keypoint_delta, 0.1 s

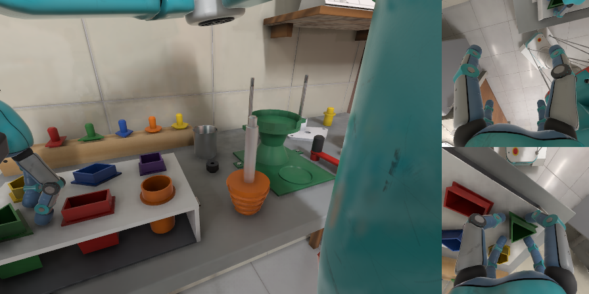R -230 163 166, -3 100 -4, -98 -4 -17, 48, tips 0 -31 123, 30 0 123, 0 30 123, -31 0 123. L -342 -86 -31, 0 100 0, 56 0 83, 126, tips 0 73 123, 73 0 123, 0 -73 123, -73 0 123. Base. Head -56 25. Camera 242, 0 43 90, 100 0 0

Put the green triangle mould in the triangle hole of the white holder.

R500489501492500498509500500t500504500i495500500m500495500r504500500 L500500500 B500500500
